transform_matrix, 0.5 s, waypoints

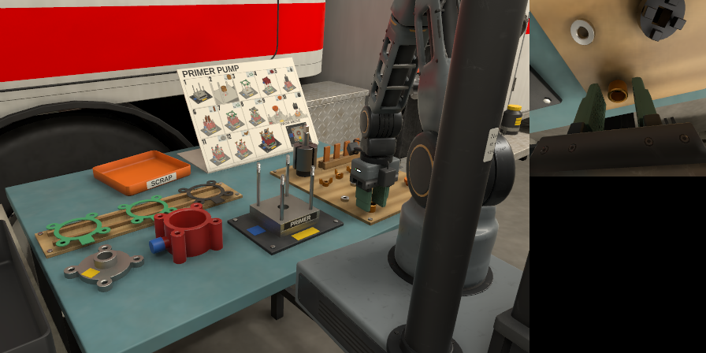R 341 -117 23, 0 0 -100, 0 -100 0, 36. Base. Camera -316 539 466, 80 -46 -39, -49 -87 1
matrix: 1.000 -0.004 0.005 0.341 -0.004 -1.000 -0.002 -0.117 0.005 0.002 -1.000 0.023; gripper: 0.036
base: 0.000 0.000 0.000

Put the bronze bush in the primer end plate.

matrix: 1.000 -0.018 0.004 0.341 -0.018 -1.000 0.000 -0.117 0.004 0.000 -1.000 0.023; gripper: 0.001
base: -0.001 0.000 0.001
